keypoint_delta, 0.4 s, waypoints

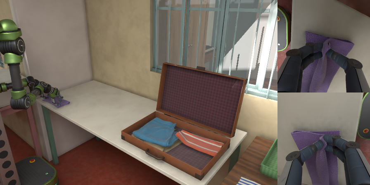R -729 888 1878, 18 96 21, -65 28 -71, 0, tips 0 -8 142, 12 7 144, -12 7 143. L -894 887 2027, 18 96 21, 48 -27 83, 1, tips 0 10 142, 12 -9 144, -12 -9 144. Base. Camera 1699, -1 39 92, 100 2 0

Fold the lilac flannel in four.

R508498511505501504466508462t500483505i500518504m500517504 L509498509503500509474507463t500515503i500486502m500485503 B500500500
